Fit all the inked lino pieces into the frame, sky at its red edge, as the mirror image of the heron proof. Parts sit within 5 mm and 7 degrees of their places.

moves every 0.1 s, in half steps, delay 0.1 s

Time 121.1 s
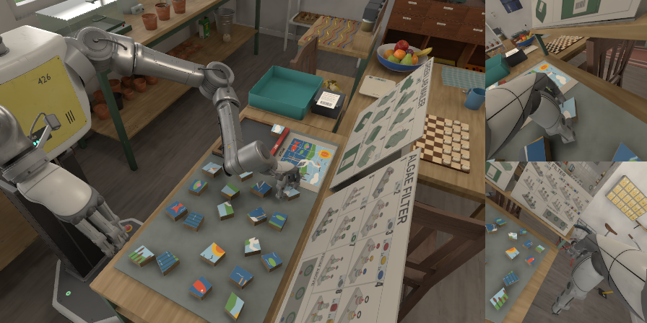C544 R428621331500600500589500454104t509490633i525612635m507613635r489613631e359590271 L538700416519596480427500432020t515475623i517424625m507453580r489457572e473636489

Lt500495498i501507496m500500497r500500497
Lt500490496i502511494m500500496
Lt501488497r500500497
Lt501487497i502511497m500500497r500500497
Lt501488498m500500497r500500497
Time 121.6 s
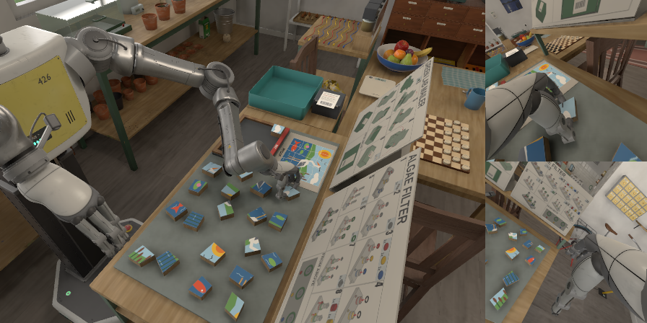C544 R428621331500600500589500454104t509490633i525612635m507613635r489613631e359590271 L538700416518596480427500432020t515476622i517426623m507453577r489457568e473636489

L497494500t501488498m500500497r500500497
L497492500t501489498m500500497r500499497
L499480502t501489497m500500497r500499497e507486498
L499460502t501489497m500500497r500499497e510476501
L497448503t501489497m500500497r500499497
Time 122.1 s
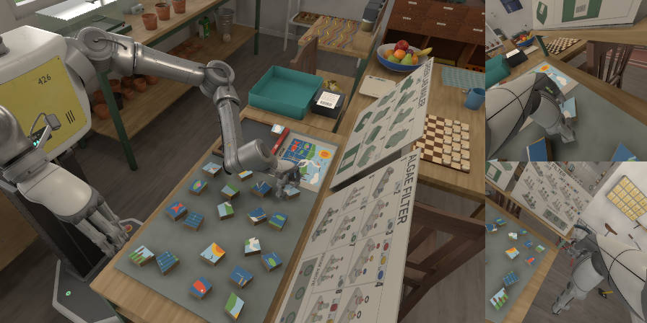C544 R428621331500600500589500454104t509490633i525612635m507613635r489613631e359590271 L538696416519596480427500431020t516475622i518425623m507453571r489456563e474633490

L498450506500506500500t501489498m500500497
L497462513500514500500t501489498m500499498r500499498
L497472521500522500500t501489498m500499498r500498499
L495484530500530500500t501489498
L494492535500536500500t501489497
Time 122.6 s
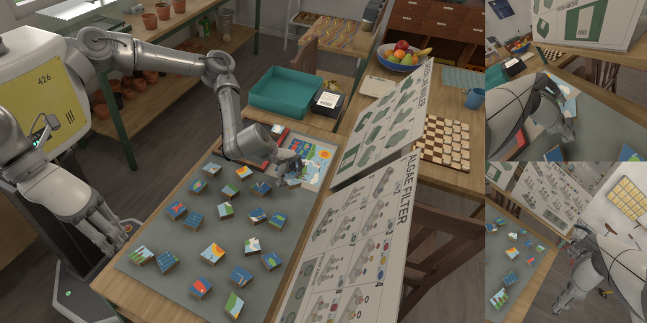C544 R428621331500600500589500454104t509490633i525612635m507613635r489613631e359590271 L537688419516596478420500440020t516475622i518425623m507452568r489454560e474628495

L493496536499540502500t501489497e485472561
L493498539499540502500t501489497e482468561
L494496537500540500500t501489498e479472558
L494496537500540500500e479474553
L494498537500540500500e478472550
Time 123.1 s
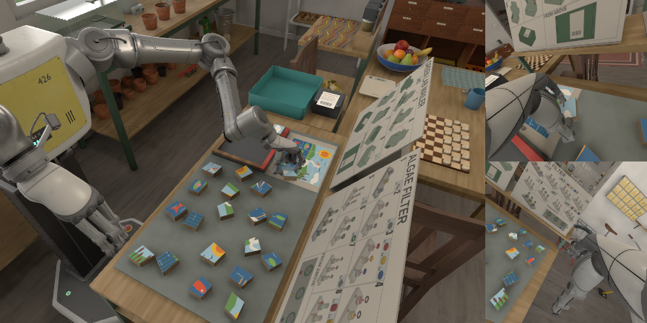C544 R428621331500600500589500454104t509490633i525612635m507613635r489613631e359590271 L536687429506596474403500475020t516475622i518425623m507452568r489453560e468620515

L494498537498540499500e480468546
L492498538500540500500
L492498538499540502500
L494498537499540502500
L494498537500540500500
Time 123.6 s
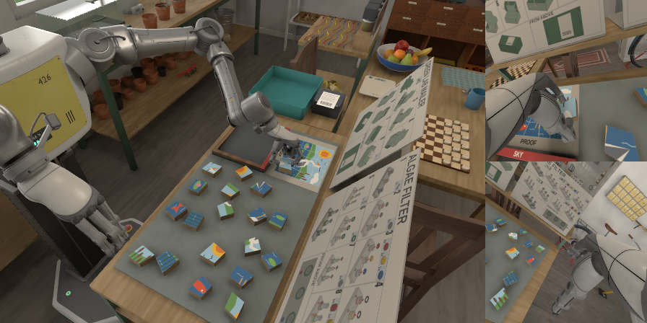C544 R428621331500600500589500454104t509490633i525612635m507613635r489613631e359590271 L534687438497596473400499508020t516475622i518425623m507452568r489453560e464612524

L494496535500540500500
L494496535500540500500
L493498536500540500500
L493498536500540500500
L494498535500538500500
